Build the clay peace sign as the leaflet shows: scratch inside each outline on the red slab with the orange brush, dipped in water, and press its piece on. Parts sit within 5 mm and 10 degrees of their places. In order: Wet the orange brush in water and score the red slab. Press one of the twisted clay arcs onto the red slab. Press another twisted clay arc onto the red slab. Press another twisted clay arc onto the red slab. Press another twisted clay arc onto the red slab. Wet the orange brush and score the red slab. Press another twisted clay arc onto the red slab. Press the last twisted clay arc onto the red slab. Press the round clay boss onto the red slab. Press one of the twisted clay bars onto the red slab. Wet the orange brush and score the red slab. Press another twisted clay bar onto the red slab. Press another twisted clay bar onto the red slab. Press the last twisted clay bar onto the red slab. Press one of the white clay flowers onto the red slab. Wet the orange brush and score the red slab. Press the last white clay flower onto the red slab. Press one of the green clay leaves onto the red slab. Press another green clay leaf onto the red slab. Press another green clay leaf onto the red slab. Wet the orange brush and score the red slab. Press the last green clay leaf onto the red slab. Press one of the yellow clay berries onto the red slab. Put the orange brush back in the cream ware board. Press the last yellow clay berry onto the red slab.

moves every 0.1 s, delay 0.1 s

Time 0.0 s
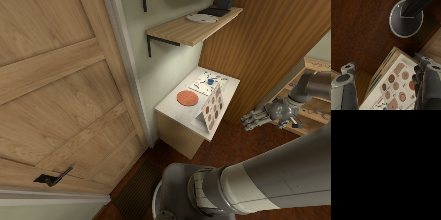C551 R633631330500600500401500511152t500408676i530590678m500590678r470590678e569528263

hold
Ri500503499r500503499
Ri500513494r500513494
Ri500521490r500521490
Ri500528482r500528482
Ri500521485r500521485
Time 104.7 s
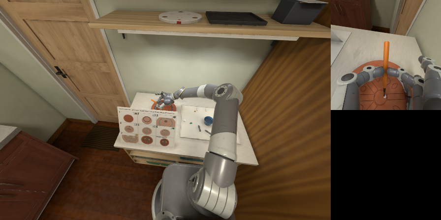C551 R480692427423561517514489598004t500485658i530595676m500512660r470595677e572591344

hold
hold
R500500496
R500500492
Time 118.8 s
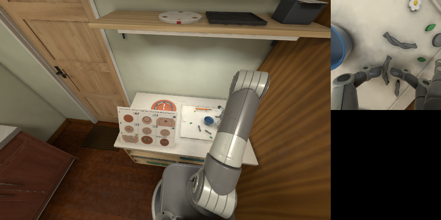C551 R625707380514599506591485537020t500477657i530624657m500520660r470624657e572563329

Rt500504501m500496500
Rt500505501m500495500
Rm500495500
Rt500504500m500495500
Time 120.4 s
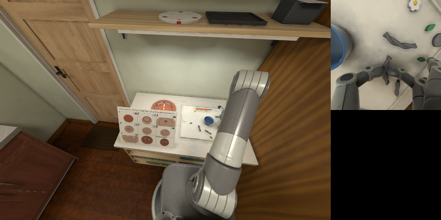C551 R625707380514599506591484537007t500483658i530608669m500513661r470610669e572563329

Ri500492505r500497502
R500499500r500496502
R500494500
R499486500
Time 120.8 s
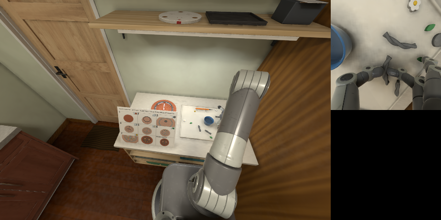C551 R625706380514599506591484537007t500483659i530601674m500513661r470604672e572563328

R497475500i500499500r500497501
R493468501499498500500
R482474503499493500500
R468485506500488500500
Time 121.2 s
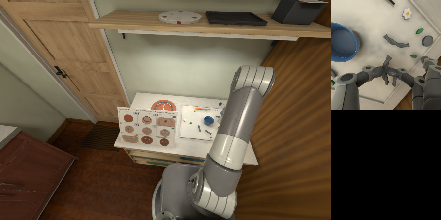C551 R621695381514599507590484542007t500483659i530600674m500513661r470601673e567555324

R455495508500483500500
R448499510500480500500
R443500511499478500500
R443499510499478500500
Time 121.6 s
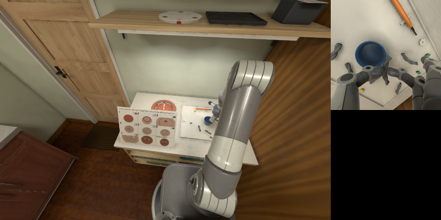C551 R599693385512599510573484566007t500483659i530600674m500513661r470601673e559550322

R443500510500479501500
R443500510500478501500
R444501510500478500500
R443502510500479500500
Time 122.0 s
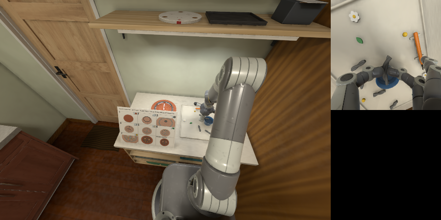C551 R574694390508599514547484587007t500483659i530600674m500513661r470600673e551548321

R443502511500479501500
R444503511500478501500
R444504510500478500500
R444505510500479500500
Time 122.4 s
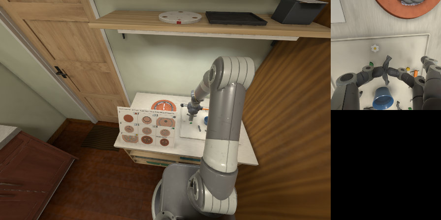C551 R549695395503599515516484597007t500483659i530600674m500513661r470601673e544549323

R443505510500479501500
R444505511500478501500
R445505511500479500500
R444506510500479500500
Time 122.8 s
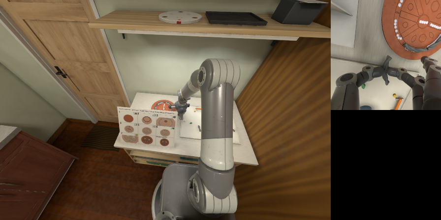C551 R524697399498599515484485598007t500483659i530600674m500513661r470601673e537553327

R450505509501481501500
R459504507501484501500
R471502505500489501500
R483501504500493500500
